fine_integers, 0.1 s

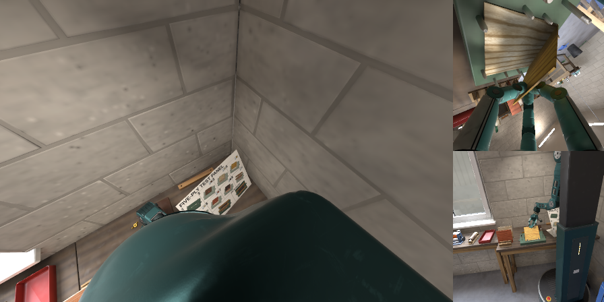R 304 223 129, -58 54 -61, -66 12 74, 1, tips 0 -12 153, 7 4 151, -7 4 152. Base. Camera 83 -47 968, 41 -37 -83, -66 -75 0
30450,22284,12885,14858,-21962,-12801,130,0,-1172,15310,656,379,15144,-654,377,15208,0,0,0

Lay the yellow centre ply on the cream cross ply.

30878,22382,12018,14682,-22566,-11849,271,0,-1252,15254,700,396,15103,-693,393,15162,4,-1,-1
